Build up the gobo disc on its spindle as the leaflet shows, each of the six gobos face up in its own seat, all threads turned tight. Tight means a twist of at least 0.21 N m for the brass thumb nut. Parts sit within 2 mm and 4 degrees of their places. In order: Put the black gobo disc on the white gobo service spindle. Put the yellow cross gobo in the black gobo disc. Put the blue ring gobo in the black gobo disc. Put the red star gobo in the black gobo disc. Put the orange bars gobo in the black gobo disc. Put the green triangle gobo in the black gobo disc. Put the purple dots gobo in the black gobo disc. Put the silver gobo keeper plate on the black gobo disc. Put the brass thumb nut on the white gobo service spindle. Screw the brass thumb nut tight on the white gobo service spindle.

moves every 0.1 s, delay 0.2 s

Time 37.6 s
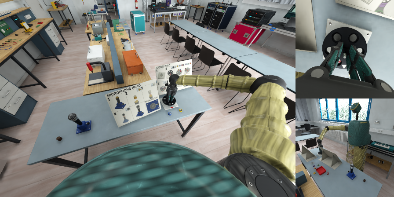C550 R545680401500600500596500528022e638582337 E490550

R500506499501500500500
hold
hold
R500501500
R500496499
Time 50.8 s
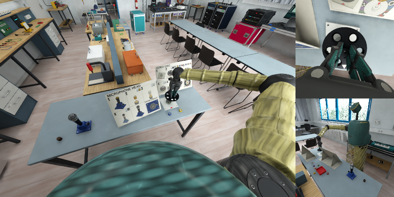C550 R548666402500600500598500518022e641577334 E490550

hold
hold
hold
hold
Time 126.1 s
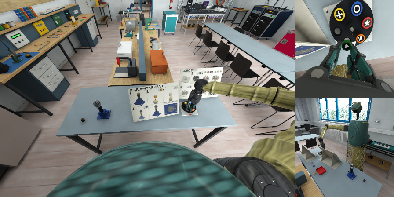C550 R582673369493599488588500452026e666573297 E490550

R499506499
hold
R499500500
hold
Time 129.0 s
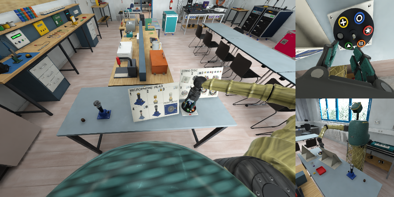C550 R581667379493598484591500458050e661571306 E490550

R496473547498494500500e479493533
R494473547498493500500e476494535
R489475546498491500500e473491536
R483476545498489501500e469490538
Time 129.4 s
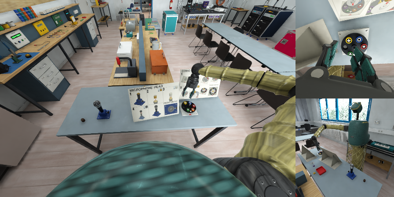C550 R580656400493598480594500467050e652568320 E490550

R475480540498487500500e466493538
R466486533498485500500
R461496526497482500500
R461505519497481500500
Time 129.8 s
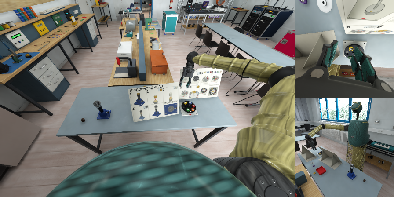C550 R571646418496597475599500484050e637564337 E490550

R464513515498482499500
R467518513498482499500
R468521512498481499500
R469523512499481499500
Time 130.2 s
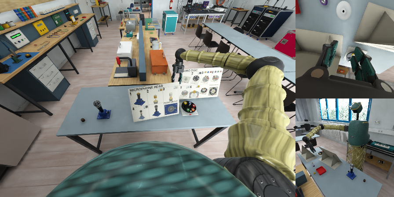C550 R554650428504595469599500515050e621566351 E490550

R470523513499481499500
R472522514499482499500
R472522515499482499500e463515519
R474523516499481499500
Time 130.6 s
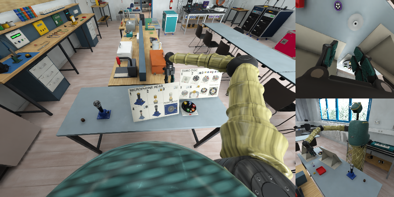C550 R541660434514594469591500542050e604570361 E490550

R475522516499482499500
R477520515499483499500
R481517512500486499500
R486512508500490499500
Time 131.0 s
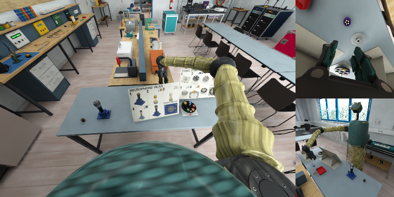C550 R531669440522593471578501562050e588576368 E490550

R492506504500494499500
R497502502
hold
R499499500
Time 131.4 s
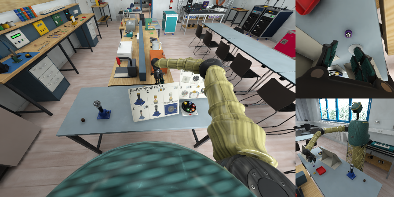C550 R526673443527592473569500572050e581579370 E490550

hold
R500500499
hold
hold
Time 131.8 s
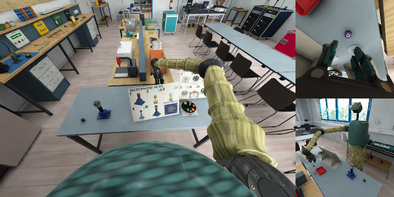C550 R526673443527593474569500572050e581579370 E490550

hold
R499508500500500500494
R499517500500500500490
R499526500
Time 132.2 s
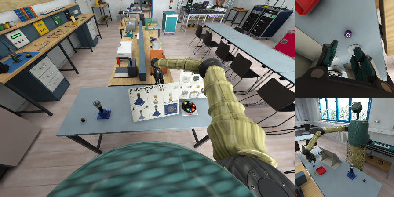C550 R526674443527593474569500572050e581579370 E490550

R500529500
R500525500
R500518500501500500500
R499507500
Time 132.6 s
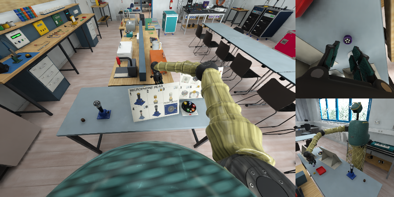C550 R526686443527592473569501572040e578586370 E490550

R499502499
hold
R500500499
hold
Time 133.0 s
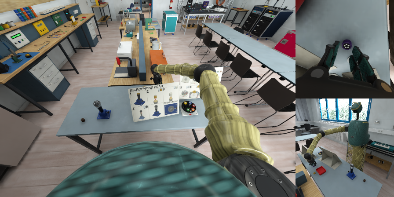C550 R526688443527593474569500572040e577587370 E490550

hold
R499499500500500500460
hold
hold
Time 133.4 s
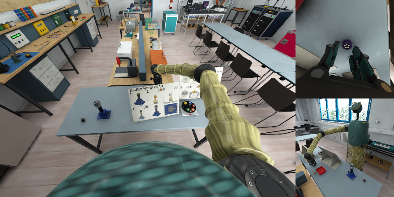C550 R526688443527593474569500572040e577587370 E490550

R500500499
R500498499
R501490499500501500500
R503479498500503500500
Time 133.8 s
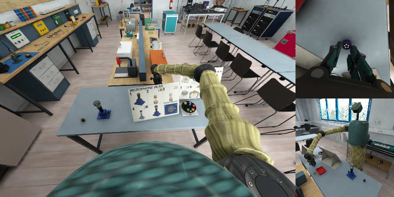C550 R526688443527593474569500572026e577587370 E490550

R512468494500506500500
R523462488500509500500
R531461483499510501500
R534461481499509501500e545479485
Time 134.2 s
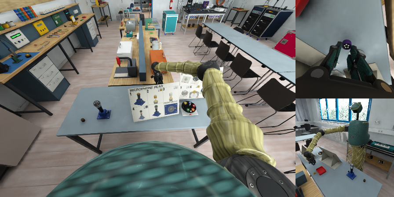C550 R530678441526593473574499568026e587579368 E490550

R535461481499509500500e544480482
R535462481499510500500e543483480
R538463480499511500500
R541469478499512500500
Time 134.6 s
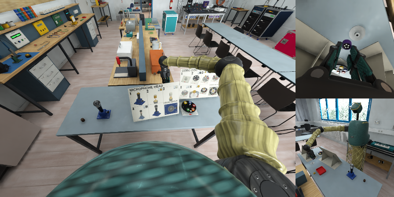C550 R546660432520593470583500555026e606571360 E490550

R543476477499515500500
R542484476499518500500
R536494474499519500500
R527502472499519500500
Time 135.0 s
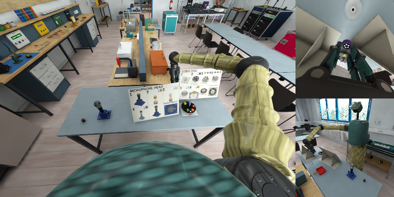C550 R564651423513593466593500536026e625566348 E490550

R518508471499519500500
R512512471499520500500
R508515470499520500500e526510474
R506516468500519500500
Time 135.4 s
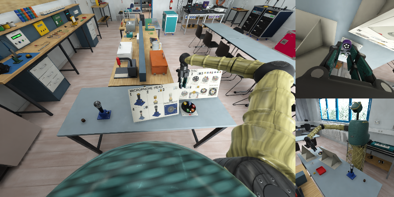C550 R573654410503593463600500508026e638567337 E490550

R504517467500519500500
R502516467500519501500
R501517467499519501500
R502517467499519500500
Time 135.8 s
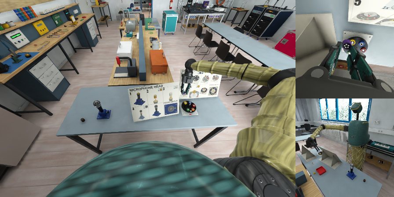C550 R575659396492593464598500479026e648569325 E490550

R502517470500519500500
R502517474500518501500
R501516481500515501500
R500515487500513500500
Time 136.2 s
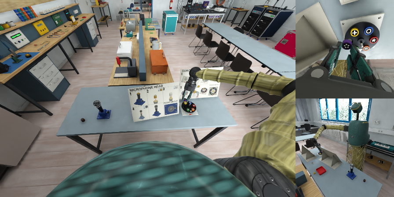C550 R576667384482593467588500453026e656572314 E490550

R499512493500510500500
R500510497500507500500
R500509499
R500508500
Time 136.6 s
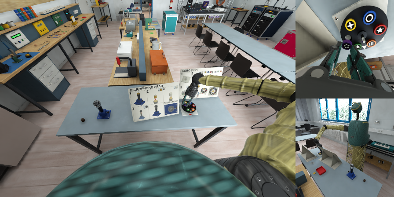C550 R576672380478593470580500440026e659573310 E490550

R499505500
hold
hold
hold
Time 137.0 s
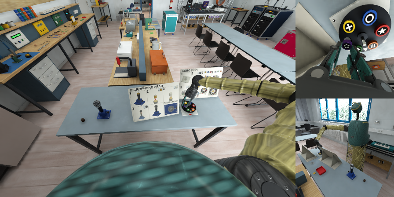C550 R576675380477593470579500439026e659574311 E490550

hold
R500503500
R500507500500501500500
R499508499
R499506499
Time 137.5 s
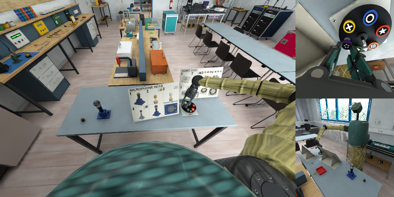C550 R577676380477593470579500439026e658574311 E490550

R499504500
R499503500
R499502500
hold
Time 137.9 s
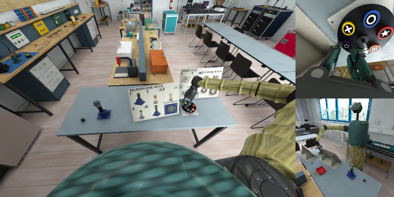C550 R577679380477593470579500438026e658575312 E490550

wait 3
R499500499500500500510
R499500499500500500506
hold
R500500500
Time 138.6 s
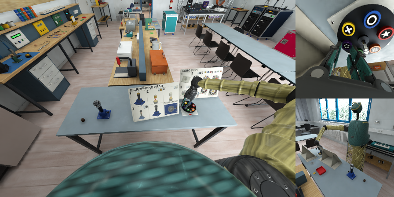C550 R576680380477593470579500438035e658575312 E490550

R500495500
R499488500501501500500
R498480504501505499507
R497475510502510498500
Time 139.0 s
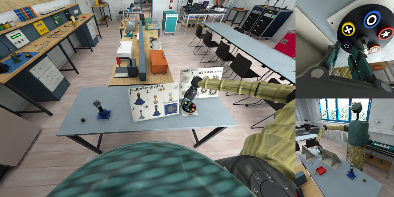C550 R577678380477593470579500438033e659574311 E490550

R496473521503512497517e501495500
R494473534504510496500e494495511
R493476544504507496500e487493521
R494479549504503496500e481492529
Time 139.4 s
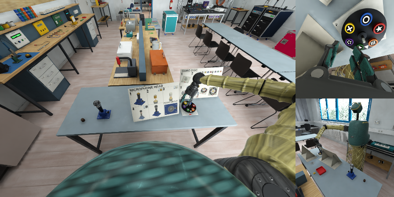C550 R575667389477595479568500427050e658572312 E490550

R493481547504498495500e479492530
R489482542504492495500
R485485533505487496500
R482489522505484496500
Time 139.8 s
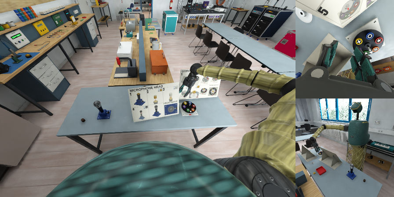C550 R573659407482597483568500427050e649569324 E490550

R480493514504482496500
R479497512504482497500
R479501513504482498500
R479506514504482498500
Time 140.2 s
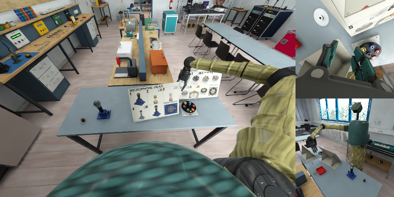C550 R565655416491599486584500446050e641566334 E490550

R478512517504483498500
R479517521504483499500
R481522526504482499500e475513522
R483525530505483499500e474513521
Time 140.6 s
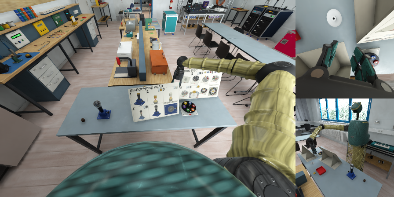C550 R556659423497599489595500470050e631567343 E490550

R486527531506484499500e476512518
R489526531506485500500
R492521526505488500500
R495515518504491500500
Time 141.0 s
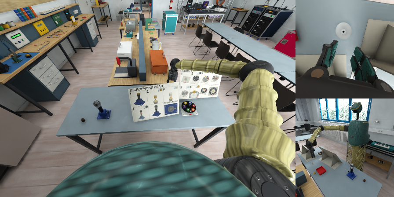C550 R549670436500600495600500495050e620573352 E490550

R497508510503495500500
R499502504502498500500
R499500500
R500500499
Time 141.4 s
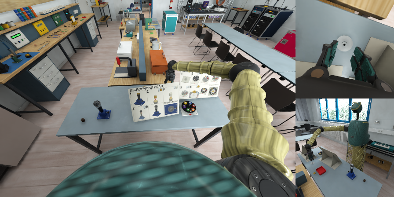C550 R547676443500600499600500506050e616575354 E490550

hold
hold
hold
R499508500500500500490
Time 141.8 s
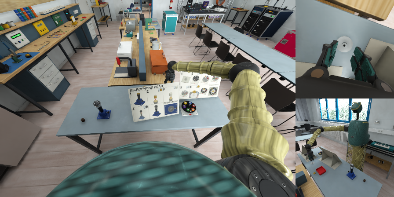C550 R547676443500600500600500507050e616575354 E490550

R499518500500500500484
R499527499
R499529499
R498524499
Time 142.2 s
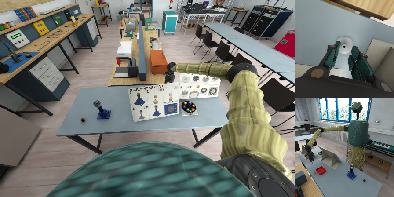C550 R547683443500600500600500506034e615578355 E490550

R499517500
R499508500
hold
hold
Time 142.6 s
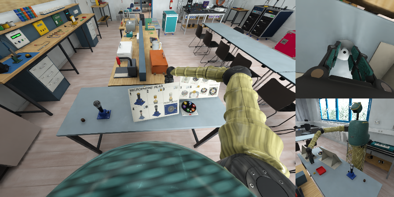C550 R547691443500600500600500507034e612582356 E490550

hold
R500499499500500500467
hold
hold
hold
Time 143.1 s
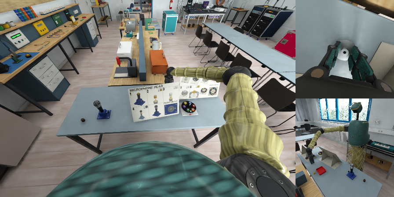C550 R547691443500600500600500506029e613582356 E490550

hold
R499500500
R500495500
R500485499
R502472495
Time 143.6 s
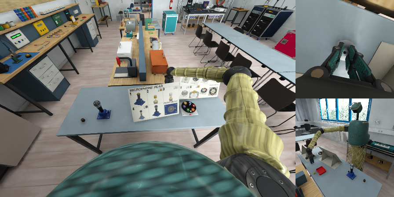C550 R547690443500600500600500507017e613582356 E490550

R506460488500501500500e520482488
R510454482e527480483
R513453477500501500500
R513454474499501500500
